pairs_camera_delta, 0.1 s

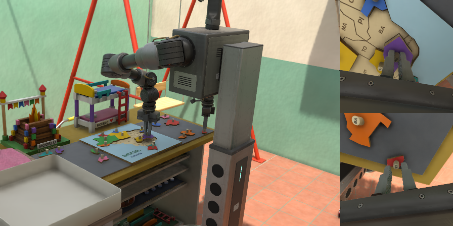R 198 72 2216, -7 95 31, 15 -30 94, 21. L -117 105 2066, -6 95 31, 93 17 -32, 10. Base. Camera 798, 7 -95 -31

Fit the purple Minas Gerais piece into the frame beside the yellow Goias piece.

R: position x=-1 y=+9 z=+3 | L: position x=+0 y=+2 z=+1 rotation rx=+0.0 ry=+0.5 rz=+0.1 grip=-10 | base forward=+0 left=+0 turn_left=+0.0
